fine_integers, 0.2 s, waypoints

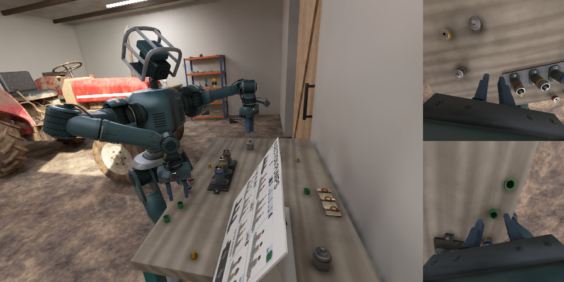R 406 -202 53, 1 0 -100, -57 -82 0, 45. L 398 269 167, 0 -1 -100, 7 -100 1, 21. Base. Camera 961 -543 495, -67 65 -35, 71 69 -9
40580,-20177,5294,-29937,9465,-103,4470,39753,26920,16742,31313,1101,-5,2084,0,0,0

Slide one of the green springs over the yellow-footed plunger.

40717,-20214,4294,-29939,9466,-95,4471,39763,26910,16743,31307,1099,-4,2085,12,0,0
